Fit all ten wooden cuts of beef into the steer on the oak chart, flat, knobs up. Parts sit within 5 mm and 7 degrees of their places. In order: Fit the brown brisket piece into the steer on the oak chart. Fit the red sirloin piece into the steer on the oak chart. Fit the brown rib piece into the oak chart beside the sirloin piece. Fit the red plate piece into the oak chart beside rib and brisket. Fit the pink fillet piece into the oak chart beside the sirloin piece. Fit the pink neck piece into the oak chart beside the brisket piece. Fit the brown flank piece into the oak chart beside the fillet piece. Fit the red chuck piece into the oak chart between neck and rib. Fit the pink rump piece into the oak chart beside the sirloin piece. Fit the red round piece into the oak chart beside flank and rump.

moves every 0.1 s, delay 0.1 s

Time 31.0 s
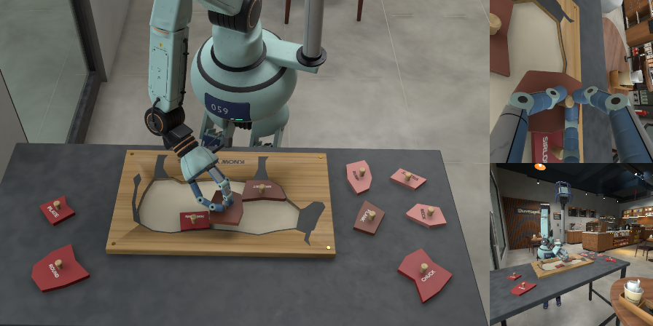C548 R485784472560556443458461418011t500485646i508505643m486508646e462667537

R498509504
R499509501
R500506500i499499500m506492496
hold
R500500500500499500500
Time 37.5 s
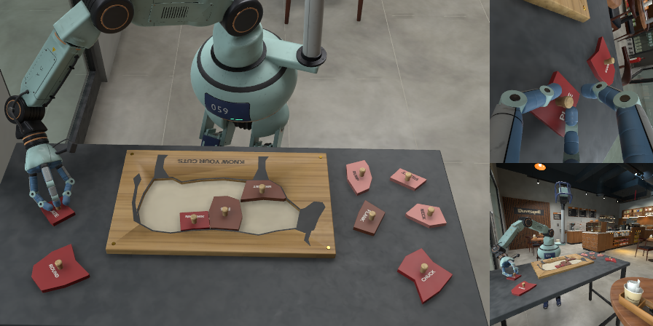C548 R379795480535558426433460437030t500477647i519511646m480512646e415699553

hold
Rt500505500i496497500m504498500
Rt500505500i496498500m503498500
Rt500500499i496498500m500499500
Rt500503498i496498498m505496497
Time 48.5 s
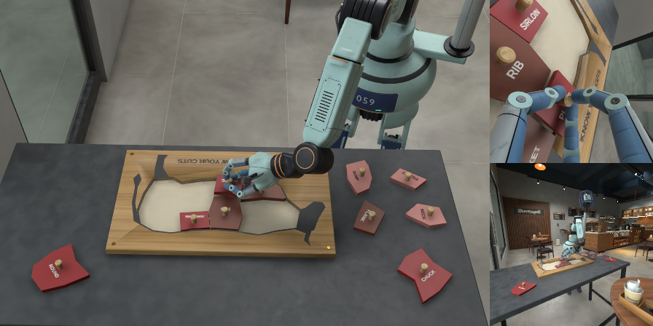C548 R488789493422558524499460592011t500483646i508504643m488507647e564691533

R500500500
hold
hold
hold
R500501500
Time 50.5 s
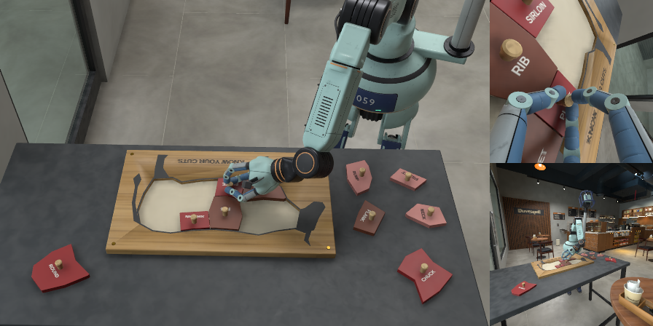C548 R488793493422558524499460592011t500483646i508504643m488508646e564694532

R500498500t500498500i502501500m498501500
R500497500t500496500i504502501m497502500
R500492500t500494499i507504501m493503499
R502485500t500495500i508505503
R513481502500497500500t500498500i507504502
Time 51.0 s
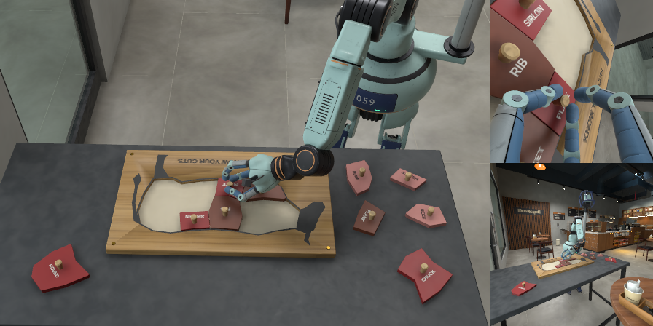C548 R488790493422558524499460592021t500478646i512507644m483511646e564693533

R526481504500494500500i505503502
R540485505500492500500i503502501
R549491506501490500500i502501501
R554495506501489500500m500499501
R554497507500489500500
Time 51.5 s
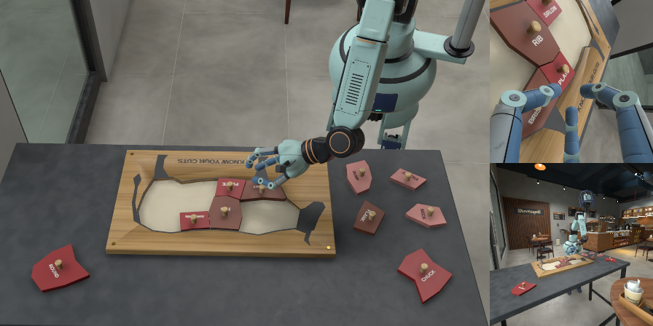C548 R507782495419558513486460591029t500477646i519511646m480512646e574678537

R553498507500489500500
R553498507501489499500
R554499507501489499500
R554500507500489500500
R554500506500489500500
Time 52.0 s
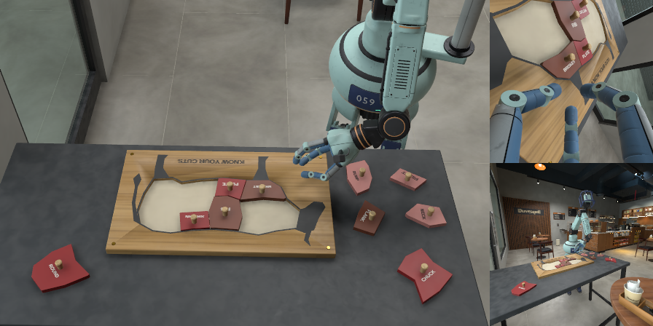C548 R540781499418557493464460584029t500477646i519511646m480511647e592666542

R554500506501489500500
R555501507501489500500
R554501506500489499500
R554502506500489499500
R554503506501489500500
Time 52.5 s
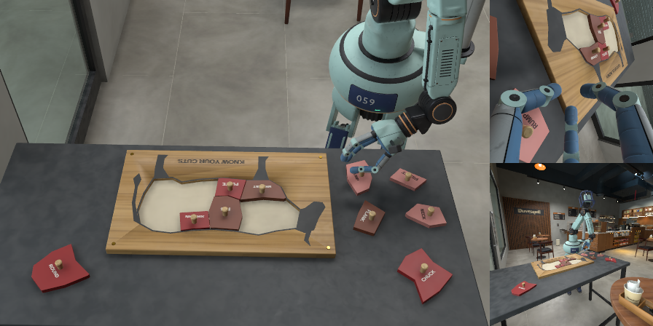C548 R567781502422558477449460576029t500477646i519511646m480511647e604663545

R554503506501489500500
R553504506500489499500
R550506506500489499500
R546507505501490500500
R538508504501492500500
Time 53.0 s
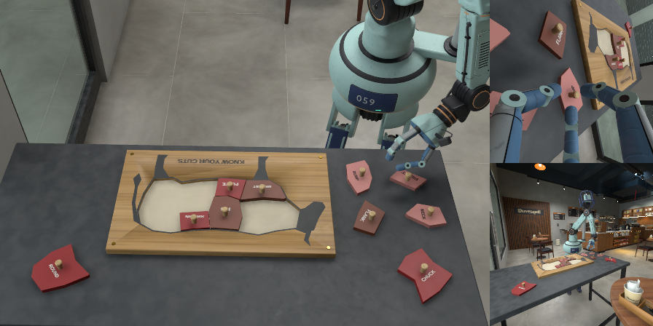C548 R595783506428558461434459563029t500477646i519511646m480511647e621663548

R529509503500494500500
R518509502
R509509501500498499500
R503505500
hold
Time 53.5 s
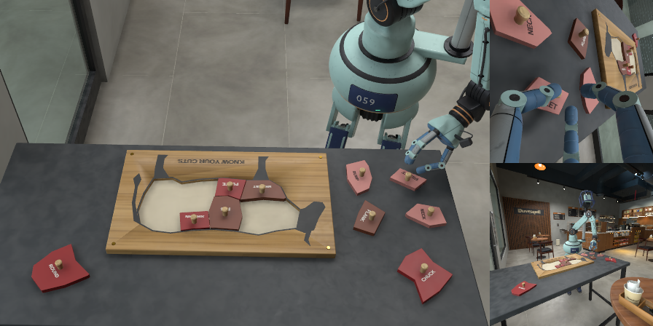C548 R607787507431558456429459557029t500477646i519511646m480511647e630667548

hold
R497503497
R494507494
R494513494
R496517495
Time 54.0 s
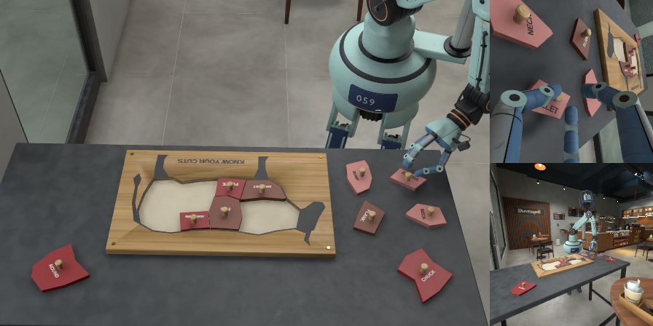C548 R605790505432558456429460557029t500477646i519511646m480511647e630668546

R498515498
R500510500
R500505500
hold
R500500500
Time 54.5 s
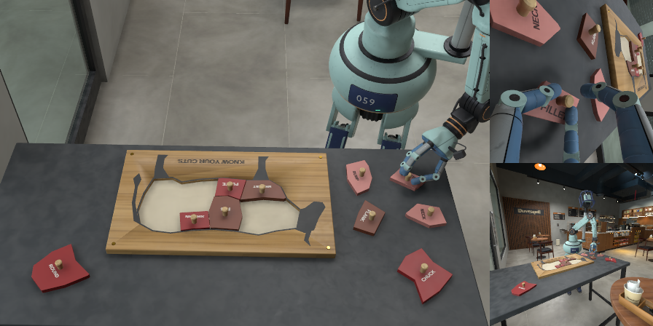C548 R604796504432558456429460557029t500477646i519511646m480511647e631674542

hold
Rt500506500i496498500m505497499
Rt500510500
Rt500505500i496498500m505497500
Rt500505500i496497500m504498500
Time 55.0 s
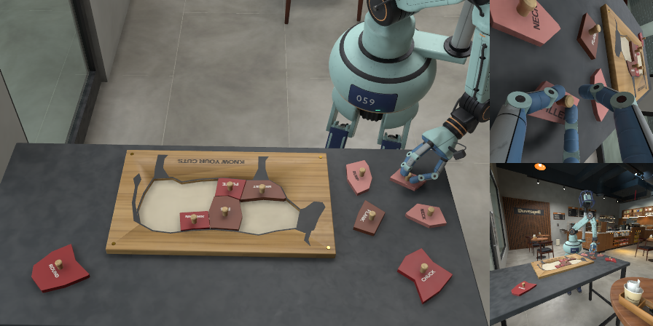C548 R605795504432558456429460557019t500484647i516509647m484509647e631674542

Rt500500499i496497500m499500500
Rt500504498i497498498m504498498
Rt500507497i494497496m508495495
hold
R500499500i496498498m507494496
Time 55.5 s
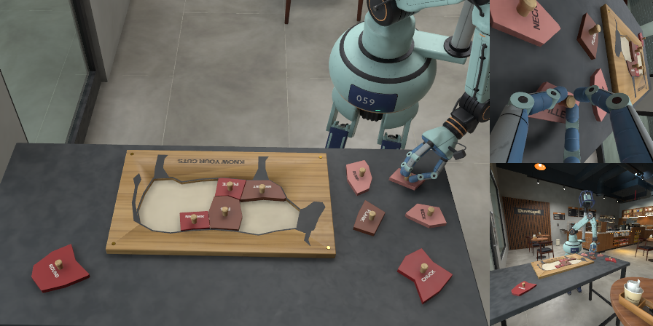C548 R605795504432558456429460557012t500486646i510506644m486510646e631674542

R500492500m506493497
R498485500
R490477498500499500500i498499499
R479472497500497501500t500504498i500501500m504494497
R464474494500495501500
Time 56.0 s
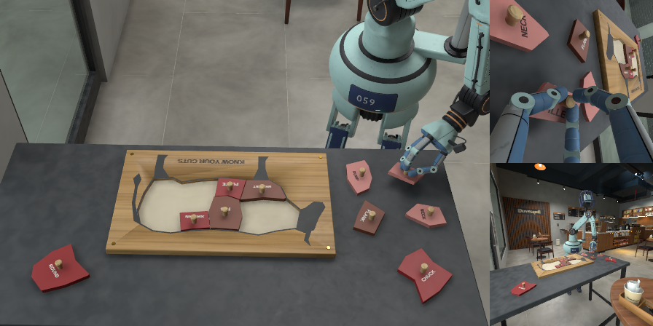C548 R602788504432558455428460556012t500486646i509505644m486509646e628668545

R453480492499494500500
R447486491499493500500
R446490492500493500500m504494497
R446492492500493500500t500505498i498499499m505493497
R446494491499493501500t500506498i498498499
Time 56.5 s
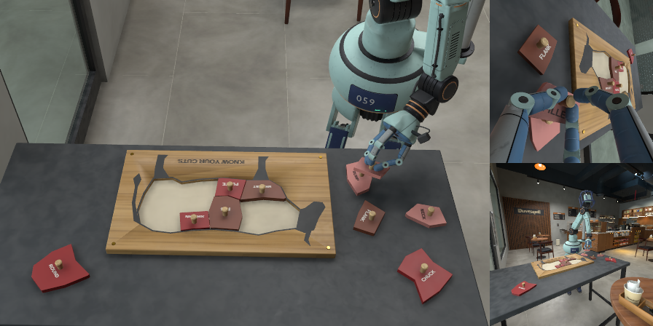C548 R575779499438558447421460547012t500485646i510506644m486509646e607658551

R446496491499492501500m506492497
R446497491500492500500t500506497
R445497491500493500500i498499499m506492496
R445498491499493500500
R445499491499492500500
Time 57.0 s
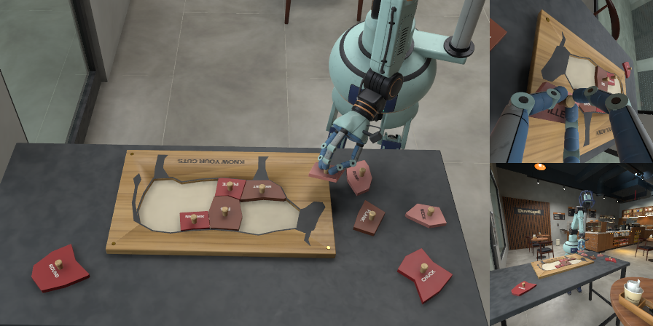C548 R546777494446558438416460536012t500485646i509505644m486508646e587657555

R446500491500492500500
R445500491500493500500
R445500491500493500500
R445501491500492500500
R446502491499492500500
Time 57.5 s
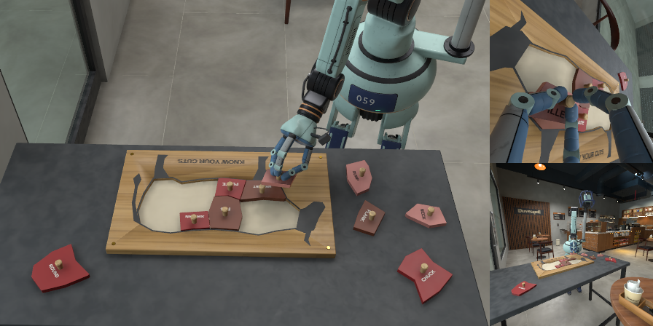C548 R516777488456558431411461524012t500485646i509505644m486508646e568660558

R446502492499492500500
R447503492500493500500
R446504491500493500500
R447506491500492500500
R450508492500493500500
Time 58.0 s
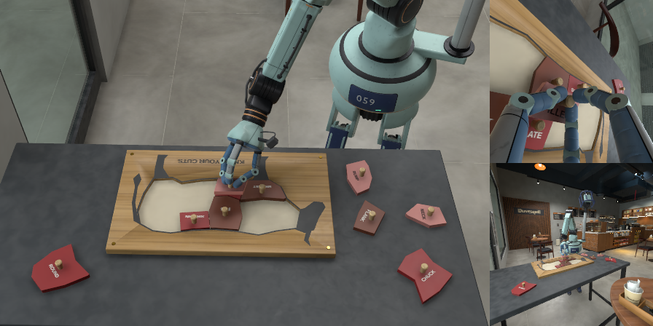C548 R486779483466557425409461512012t500485646i509505644m486508646e550671559

R456510493500494500500
R466513494500495500500
R476515496500496500500i498500499m505491496
R488514497
R497511498
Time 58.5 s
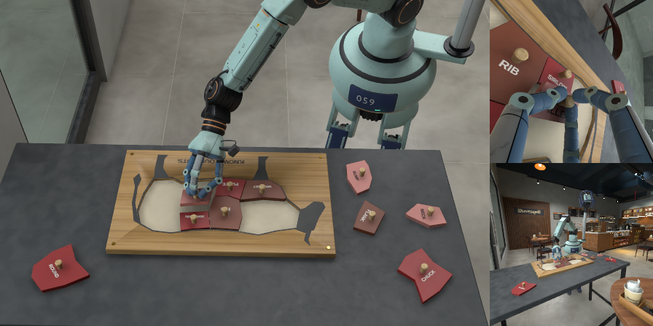C548 R466786480474558423408462502012t500485646i509505644m485508646e536686559

R501506499
hold
hold
R500501500501501501500
R501502499502504501500
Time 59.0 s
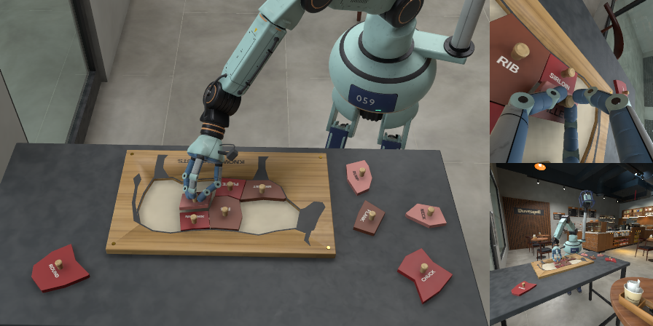C548 R466788480473558423408461503012t500485646i508506643m485508646e535689559

R501503499502504501500i500499500
R501504500
R500505500
R500505500
R500504500
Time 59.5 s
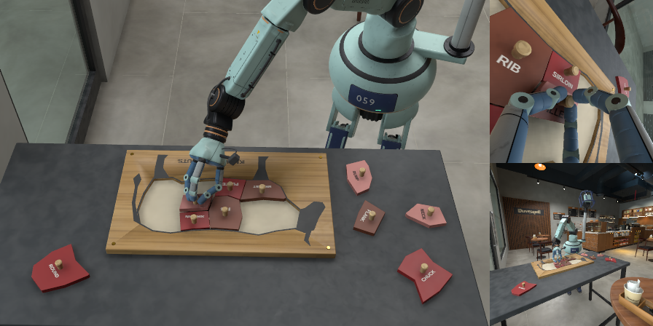C548 R466791480470559425408460505012t500485646i509505644m485508646e536689557

R501504499
R501504499
R501504499500501500500
R500503499
R500503499
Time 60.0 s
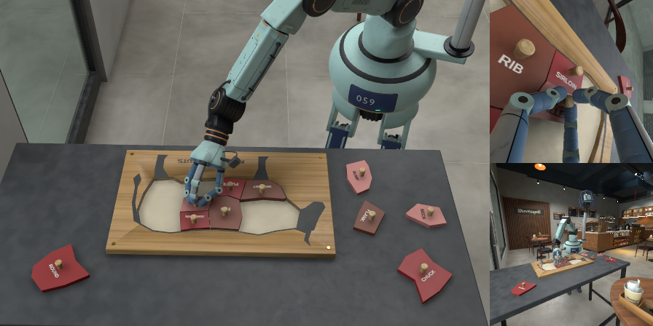C548 R467793479469559425408460506012t500485646i509505644m485508646e535690557

R500502500
hold
hold
Rt500505498m505494497
R500500500t500502499m502498499
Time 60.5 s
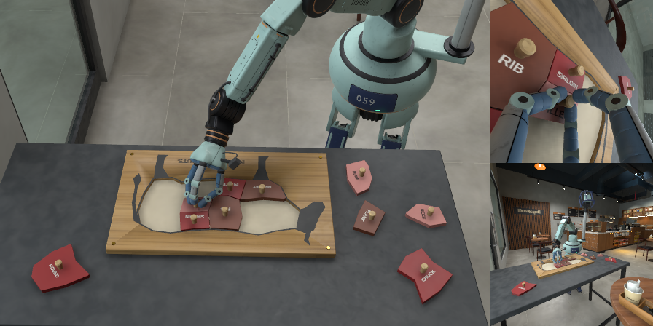C548 R467793479469559425408460506012t500485646i509505644m485508646e535691557

R500499500t500499500i501501500m499500500
R500497500t500497500i503502500m497501500
R500491500t500495500i505503500m495502500
R502485500500499500500t500493500i507504502m495503500
R513481500500497500500t500495500i507504502m497502500
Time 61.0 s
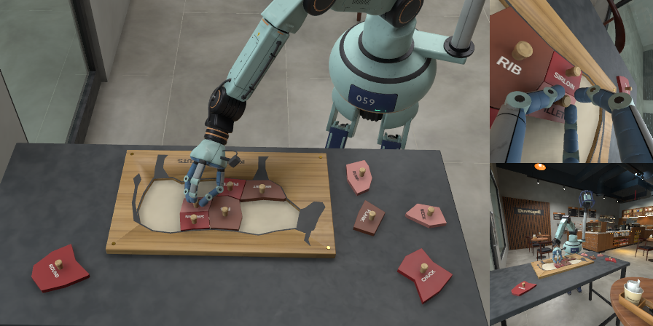C548 R467791479469559425408460506020t500481647i512507644m482510647e536690557

R526479500500495500500t500498500i506503502m499501500
R540483500501493500500
R549490500501491500500i502501501m501500500
R553494499500489499500
R554496499500489499500i501500501
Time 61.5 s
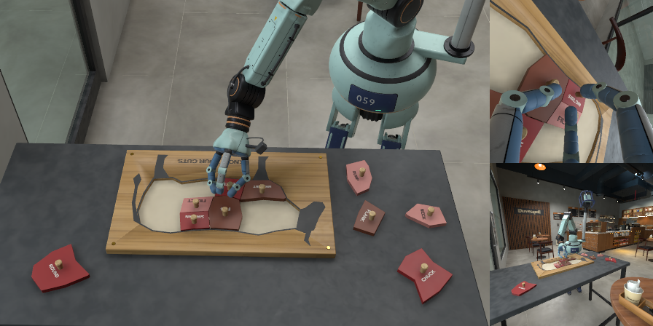C548 R486782479479559422409460494029t500477647i519511646m480511647e544678558

R554497500500489499500
R555498499501489499500
R554499499501489500500
R555499499500488500500
R554499499500489499500
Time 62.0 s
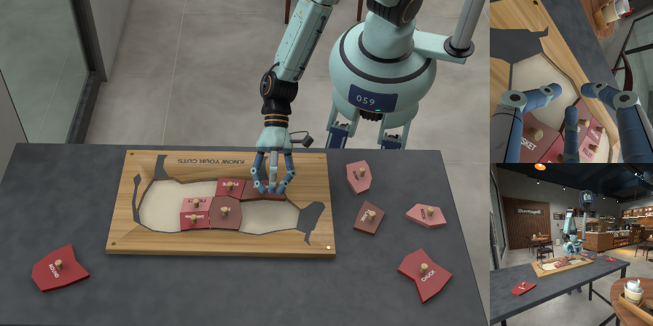C548 R517781479495560420411460476029t500477647i520511647m480511647e554669558

R554499500500489499500
R555500500501489500500
R554500499501489500500
R554501499500489499500
R554501499500489499500
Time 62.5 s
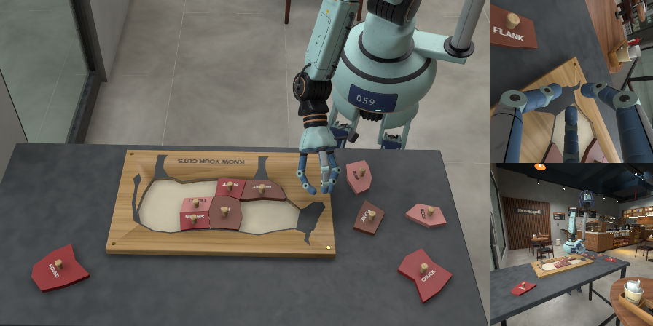C548 R547780479510561421418460459029t500477647i520511647m480511647e564663556

R554501499501489500500
R554501499500489500500
R554502499500489499500
R554503499501489499500
R554503499500489500500
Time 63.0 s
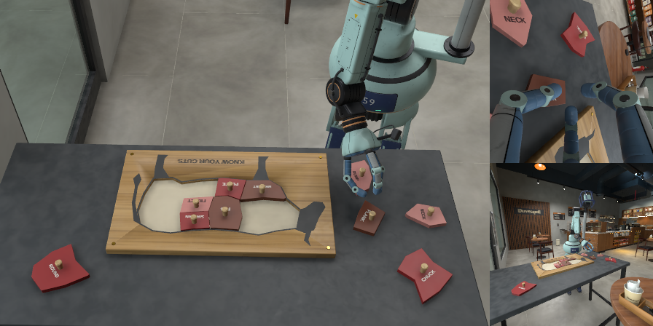C548 R577781478526561425428461443029t500477647i520511647m480511647e574661553

R554504499500489500500
R550506500500489500500
R546507500500490500500
R537508499501493500500
R528509499501494500500
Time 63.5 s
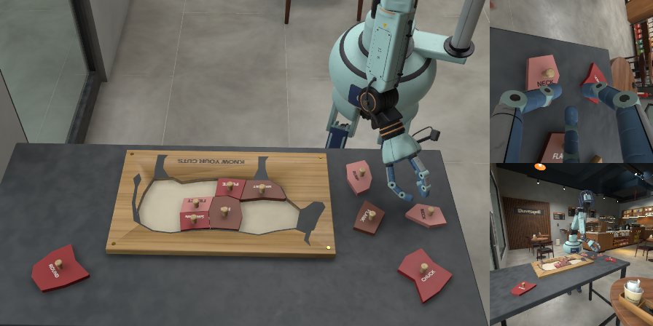C548 R605784478539562432440461430029t500477647i520511647m480511647e584662549

R518509500500496499500
R509509500
R503506500500499500500
hold
hold
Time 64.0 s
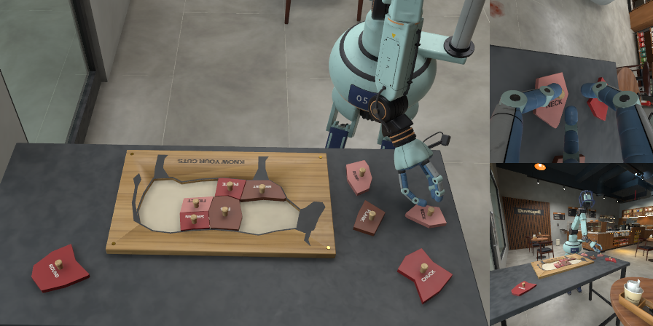C548 R612788478543562434443461427029t500477647i520511647m480511647e588665544

R502503497
R505507494
R505513493
R502516495
R501514498
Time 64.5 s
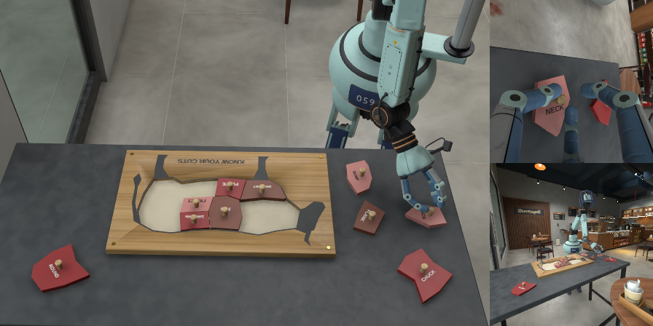C548 R614792476543562434444461427029t500477647i520511647m480511647e588668541

R500510500
hold
hold
R500500500
hold
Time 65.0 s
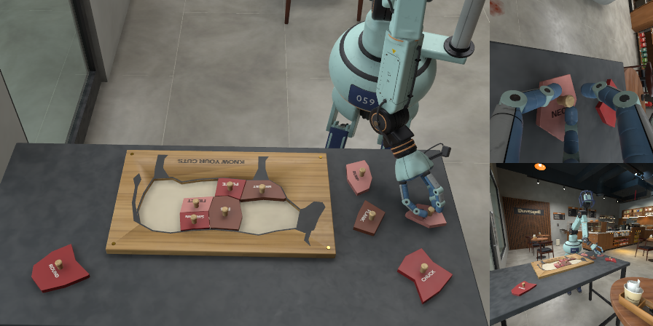C548 R614795476543562434444461427029t500477647i520511647m480511647e588672538

Rt500505500i495497500m504498500
hold
Rt500505500i495497500m505498500
Rt500505500i495497500m505498500
Rt500505500m505497500
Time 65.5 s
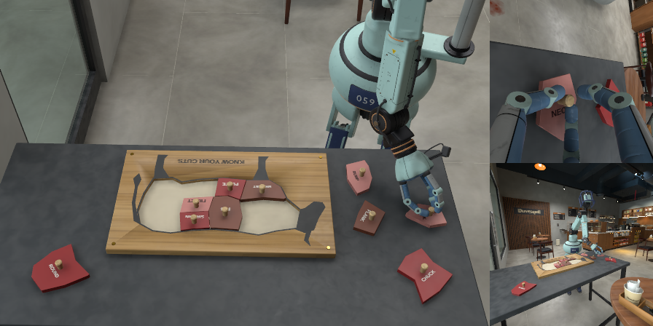C548 R614796476543562434444461427019t500483647i515508647m484509647e588672538

Rt500503499i496498498m504498498
Rt500505497i493496496m507495495
Ri494497496m507494495
R500499500t500507497i494497497m508493496
R500493500
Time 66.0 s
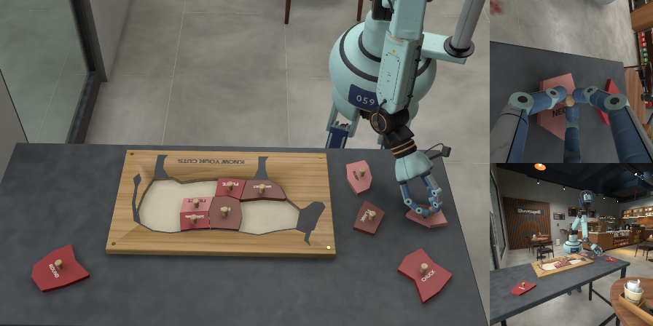C548 R614795476543562434444461427011t500485646i509505645m487509646e588672538

R498486500500501500500t500505499i498499500m505495498
R490480500500505500500t500505498i499500500
R481478500500510500500m505494497
R473481499500514500500
R467486499500517500500
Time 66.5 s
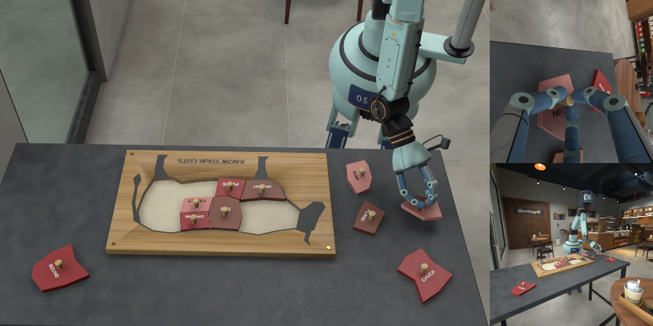C548 R608786475536562430436461434011t500485647i508505645m487509647e588665544

R465491499500518499500
R464494498500518500500t500506497i498498499m507493496
R464496498500519500500t500507497m508492495
R464497498500519500500
R464498498500519500500i497498499
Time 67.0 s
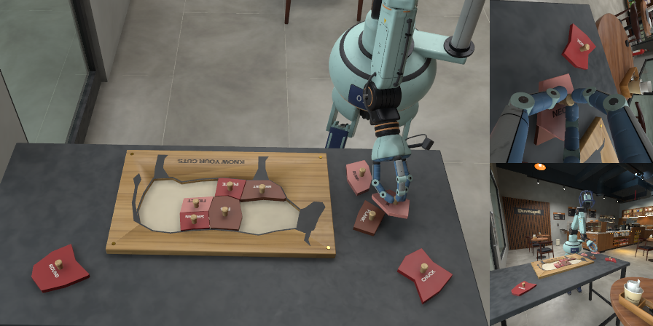C548 R587783474511562422417462459010t500485647i508504645m487508647e586661550

R464498498500519500500
R464499498500519501500m507492495
R464499498500519501500
R464500498500519500500
R464500497500519500500
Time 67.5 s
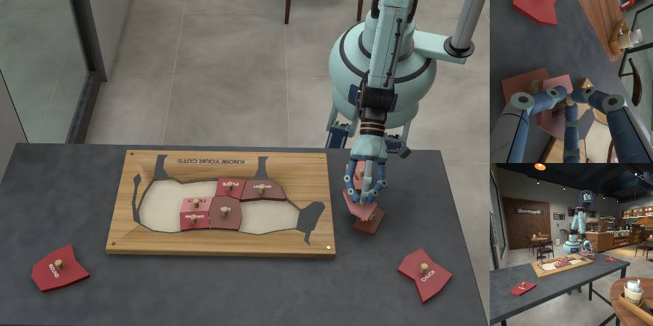C548 R567782474483562423408462490010t500485647i508504645m487508647e584661550

R464500497500519500500
R464501498500519500500i499499499
R464502498500519501500
R463502497500519501500
R464502497500519500500
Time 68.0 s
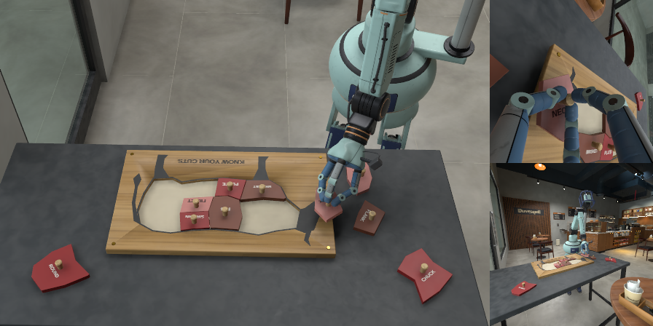C548 R546782473458562434410463522010t500485647i508504645m487508646e582663548

R464503497500519500500
R466503497500518501500
R470505498501516501500
R475506498500514500500
R481508498500511500500i499500500m506491496
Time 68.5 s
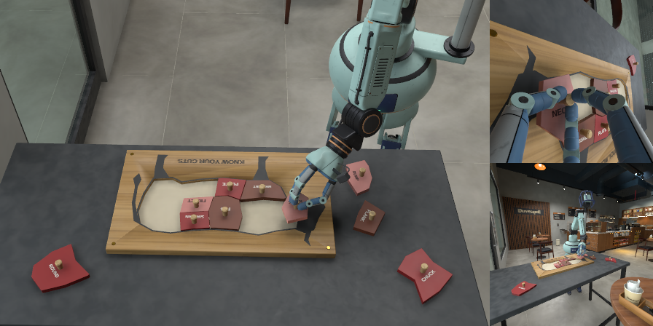C548 R528784472439562451421463549010t500485647i508504645m487508646e579668544

R488509499i501500500m505493496
R495509500500502501500t500506497i502501501m505494497
R499505500
hold
Ri500500499
